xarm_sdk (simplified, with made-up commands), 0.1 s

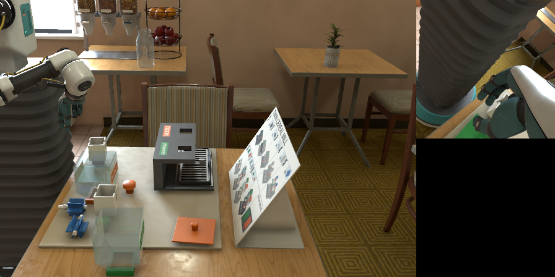R 249 -285 975, -13 -5 -99, -42 91 0, 24, tips 15 27 125, 24 67 126, 6 67 125, -10 40 66, -22 39 60. Base. Camera 659 -1543 1516, 4 91 -42, 100 -3 2
arm.set_servo_cartesian([249.2, -284.6, 975.1, 179.7, -8.0, -155.3])
arm.set_gripper_position(216)
arm.move_thumb(14.8, 27.3, 124.6)
arm.move_index(24.1, 66.7, 125.8)
arm.move_middle(5.9, 66.6, 125.5)
arm.move_ring(-9.7, 40.2, 65.7)
arm.move_little(-21.7, 39.3, 59.8)
base.move(0.0, 0.0, 0.0)

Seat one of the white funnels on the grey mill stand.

arm.set_servo_cartesian([252.5, -277.1, 970.9, 179.7, -6.6, -156.3])
arm.set_gripper_position(334)
arm.move_thumb(14.8, 16.3, 124.6)
arm.move_index(24.1, 77.7, 125.8)
arm.move_middle(5.9, 77.6, 125.5)
arm.move_ring(-9.7, 40.2, 65.8)
arm.move_little(-21.3, 39.6, 59.1)
base.move(0.1, 0.1, 0.0)
